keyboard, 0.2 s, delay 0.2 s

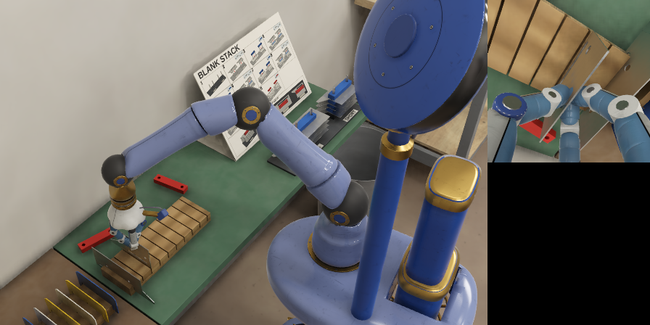R -293 1276 1025, -1 100 -1, -60 -1 -80, 0, tips 0 -7 146, 4 4 145, -5 4 145. Base. Camera 1379, -1 70 72, 100 1 0

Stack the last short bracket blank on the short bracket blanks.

> r22 z37
